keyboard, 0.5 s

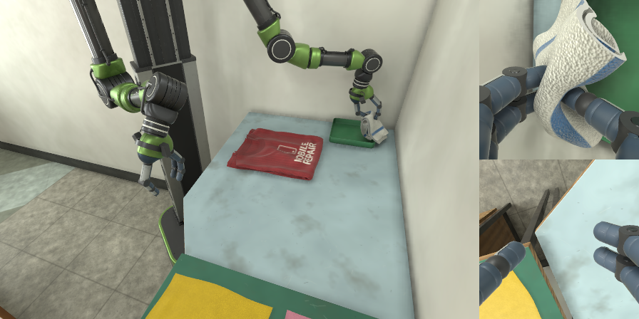R -223 462 531, 0 100 0, 57 0 82, 55, tips 0 -37 145, 12 36 147, -12 36 147. L 524 569 1015, 48 85 -19, -79 52 31, 4, tips 0 7 143, 12 -14 145, -12 -15 146. Base. Camera 676, -4 60 80, 100 6 0

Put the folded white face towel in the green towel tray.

L> a19 f23 w7 i1 j3 x4
